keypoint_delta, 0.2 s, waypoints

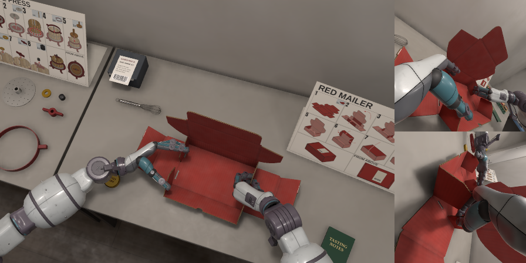R 141 1342 365, 23 74 63, -94 0 34, 0, tips 22 51 151, 30 68 153, 6 67 153. L -116 1296 406, 90 16 -40, -41 -1 -91, 119, tips 21 13 152, 30 -127 154, 9 -128 155. Base. Camera 2194, -3 92 38, 100 3 0

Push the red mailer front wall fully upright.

R500503501500501498500501498t511531484i499476488m501491496 L501512502501504505497501495t500495501i500501500m496501500 B500500500
